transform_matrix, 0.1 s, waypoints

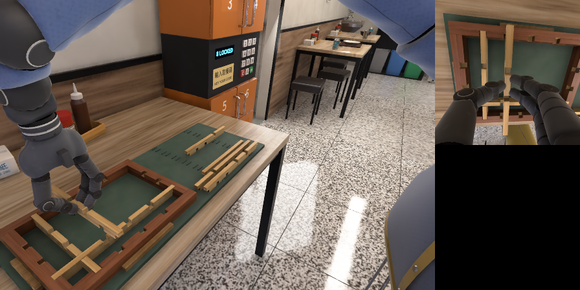R 778 110 95, -1 -10 -100, -15 -98 10, 5, tips 0 -15 176, 15 13 178, -15 14 178. Base. Camera 344 367 489, 34 -79 -50, -91 -42 4
matrix: 0.989 -0.151 -0.013 0.778 -0.151 -0.984 -0.098 0.110 0.002 0.098 -0.995 0.095; gripper: 0.005; thumb: 0.000 -0.015 0.176; index: 0.015 0.013 0.178; middle: -0.015 0.014 0.178
base: 0.000 0.000 0.000

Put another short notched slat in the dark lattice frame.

matrix: 0.988 -0.157 -0.013 0.778 -0.158 -0.983 -0.095 0.111 0.002 0.096 -0.995 0.091; gripper: 0.000; thumb: 0.000 0.012 0.161; index: 0.015 -0.008 0.168; middle: -0.015 -0.006 0.168
